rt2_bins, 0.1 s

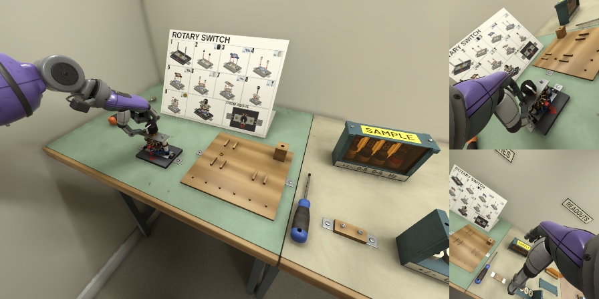R 415 -64 425, 0 0 -100, 100 0 0, 96, tips 15 -12 123, 21 106 124, 4 106 125, -13 107 122. L 481 428 64, 4 -2 -100, -91 41 -5, 3, tips 19 -34 106, 18 -61 108, 6 -45 63, -10 -43 56. Base. Head 25 42. Camera 181 35 394, 67 31 -67, 42 -91 0

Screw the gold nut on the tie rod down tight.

0 128 128 128 128 128 128 0 128 128 128 128 128 128 128 128 128 128 128 128 128 128 128 128 128 128 237 128 128 128 128 128 128 128 128 128 128 128 128 128 128 128 128 128
